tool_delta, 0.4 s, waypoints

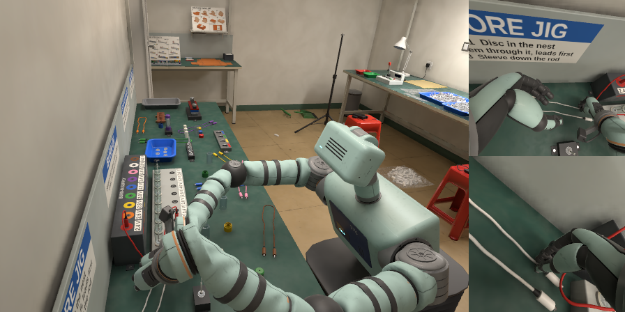R -198 734 651, 0 100 1, -100 0 5, 0, tips 13 33 106, 21 44 106, 6 46 106. L -137 512 483, 2 63 78, 78 -49 38, 29, tips 12 -18 105, 20 -61 105, 5 -60 106. Base. Camera 747, 2 45 89, 100 -5 0

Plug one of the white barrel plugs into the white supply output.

R510501497500500500500t501516496i498494499m499495499 L500499500500500500501t500500500i500500500m500500500 B500500500
